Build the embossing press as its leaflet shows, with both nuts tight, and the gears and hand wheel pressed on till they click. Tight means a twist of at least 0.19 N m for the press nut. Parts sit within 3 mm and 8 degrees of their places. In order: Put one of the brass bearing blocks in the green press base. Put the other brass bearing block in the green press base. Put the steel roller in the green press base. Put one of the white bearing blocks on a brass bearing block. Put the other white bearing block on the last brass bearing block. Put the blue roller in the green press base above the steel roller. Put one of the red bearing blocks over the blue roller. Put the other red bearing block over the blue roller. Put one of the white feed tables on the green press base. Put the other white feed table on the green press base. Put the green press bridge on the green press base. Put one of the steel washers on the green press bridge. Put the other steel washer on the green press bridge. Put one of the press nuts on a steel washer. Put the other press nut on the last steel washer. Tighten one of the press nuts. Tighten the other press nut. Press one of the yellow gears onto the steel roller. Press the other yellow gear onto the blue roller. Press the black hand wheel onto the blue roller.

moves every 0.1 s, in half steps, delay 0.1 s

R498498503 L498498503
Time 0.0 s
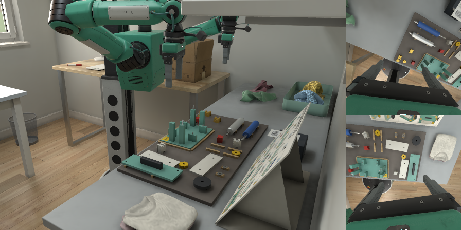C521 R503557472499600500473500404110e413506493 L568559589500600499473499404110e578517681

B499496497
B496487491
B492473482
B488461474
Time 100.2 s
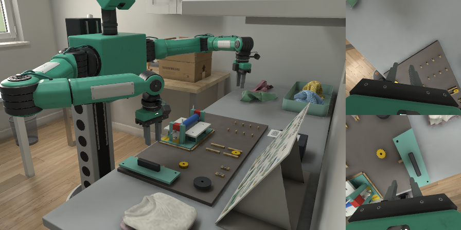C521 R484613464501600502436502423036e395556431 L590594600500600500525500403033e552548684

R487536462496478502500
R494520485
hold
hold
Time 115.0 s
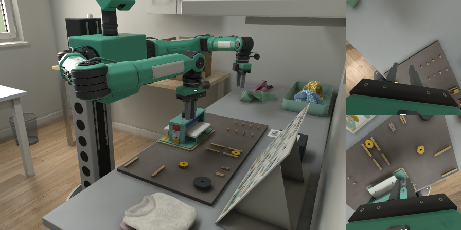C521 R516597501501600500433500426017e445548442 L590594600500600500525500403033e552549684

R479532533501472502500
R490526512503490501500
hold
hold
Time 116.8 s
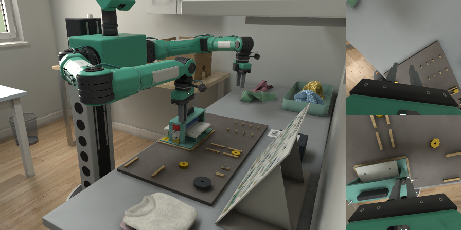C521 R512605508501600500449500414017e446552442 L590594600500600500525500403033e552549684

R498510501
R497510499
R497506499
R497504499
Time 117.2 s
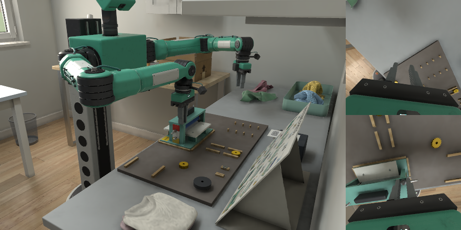C521 R513607508501600500449500414017e446554442 L590594600500600500525500403033e552549684

R497498499
hold
hold
hold
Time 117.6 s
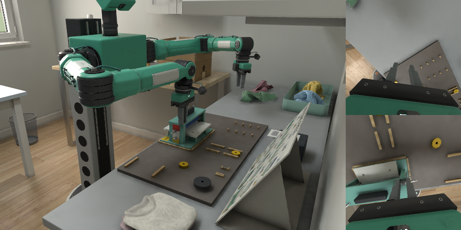C521 R512607508501600500449500414017e446554442 L590594600500600500525500403033e552549684

hold
hold
R498498501500500500510
hold
hold
R497500499
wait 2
R497468499
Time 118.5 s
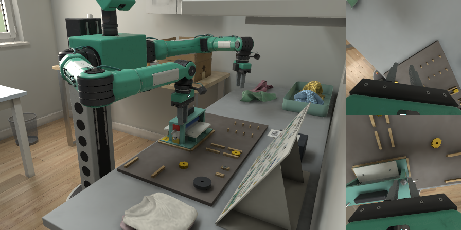C521 R513607508501600500449500414027e447554442 L590594600500600500525500403033e552549684

R502440495500506500500
R521438471499528498500
R542460447498554501497
R558484425501574502500
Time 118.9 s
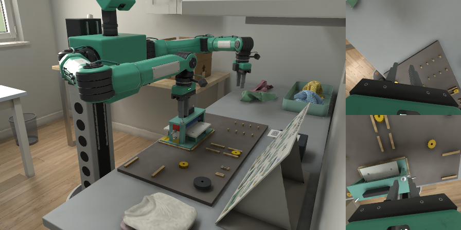C521 R514599506501600499442500418027e446550442 L590594600500600500525500403033e552549684

R568504418500582500500
R569520415499586498500
R571530414497588499500e522510511
R570538412498588501500e523512513
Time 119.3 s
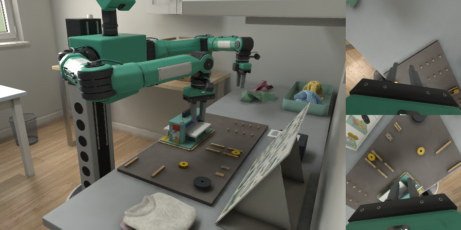C521 R530599487500600500405500470024e449550444 L590594600500600500525500403033e552549684

R570548412500586500500
R568564418499584498500
R562578423497578499500
R543590444497558499500
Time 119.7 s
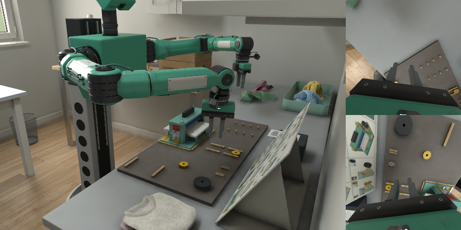C521 R543608472499600501403499523024e454554446 L590594600500600500525500403033e552549685

R526594467499536498500
R511578486498516496500
R502554495
R497526499
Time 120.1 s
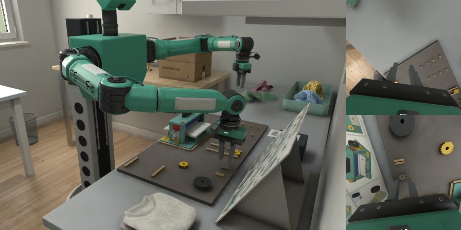C521 R550626463499600500414499551024e459562450 L590594600500600500525500403033e552549685

hold
hold
hold
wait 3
R498470501
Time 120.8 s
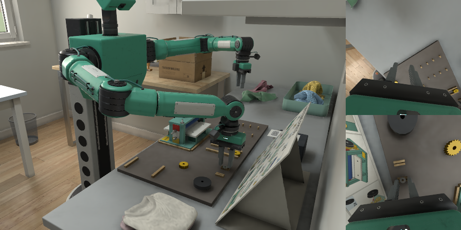C521 R550630463500600500414500551024e458564450 L590594600500600500525500403033e552549685

R497448499
R498460496
R498498496
R499524498
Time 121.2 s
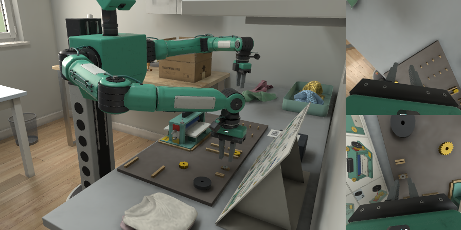C521 R550623463501600500414501551024e458561450 L590594600500600500525500403033e552549685

R499530498499500498500
R497520499
hold
hold
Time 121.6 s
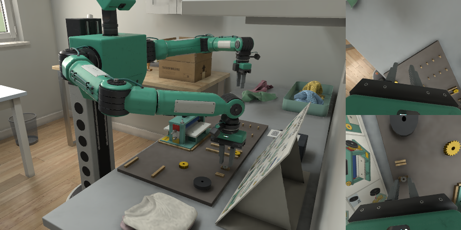C521 R551628463501600499414501551024e458563450 L590594600500600500525500403033e552549685

hold
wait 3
R497502499
R497506499
R497510499
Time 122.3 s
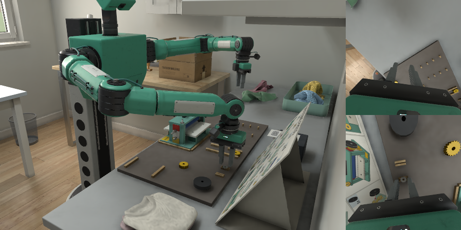C521 R551628462501600499414501551024e458564450 L590594600500600500525500403033e552549685

R498510501
R498510501
R497510499
R496510500
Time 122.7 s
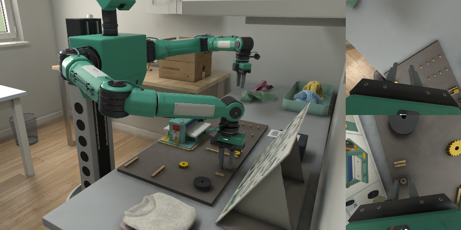C521 R551631463501600499414501551024e458565450 L590594600500600500525500403033e552549685

R497498499
hold
hold
hold
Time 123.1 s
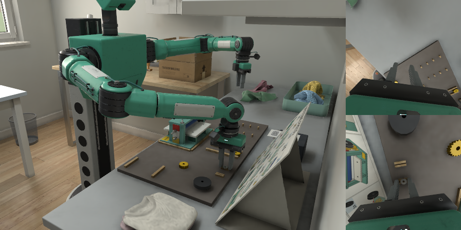C521 R551631462501600499414501551024e458565450 L590594600500600500525500403033e552549685

hold
hold
R496498500500500500476
hold
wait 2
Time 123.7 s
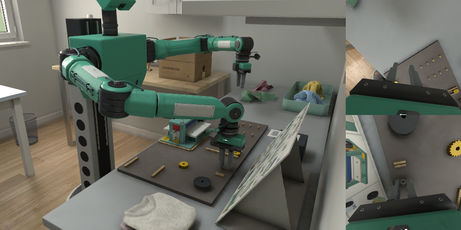C521 R550631462501600499414501551017e458565450 L590594600500600500525500403033e552549685

hold
hold
R498466501
R498432505500498500500
R491414531502486499500
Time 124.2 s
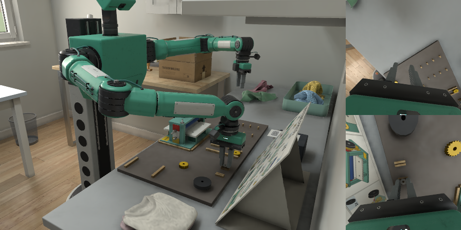C521 R551627463501600499414501551017e458564450 L590594600500600500525500403033e552549685

R481422564500470500500
R473430597500452500500
R468438618501442502500
R466448630501436502500
